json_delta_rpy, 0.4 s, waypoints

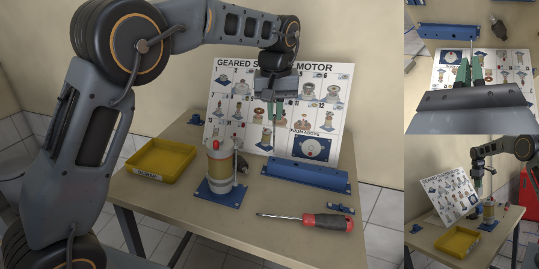R 512 -258 195, 7 -6 -100, -12 99 -7, 8. Base. Camera -63 -289 471, 80 32 -51, 34 -94 -6

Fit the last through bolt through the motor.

{"arm": {"position": {"x": -69.0, "y": 100.6, "z": 100.9}, "rotation": {"roll": 2.6, "pitch": 3.0, "yaw": 0.0}, "grip": 0.00}}
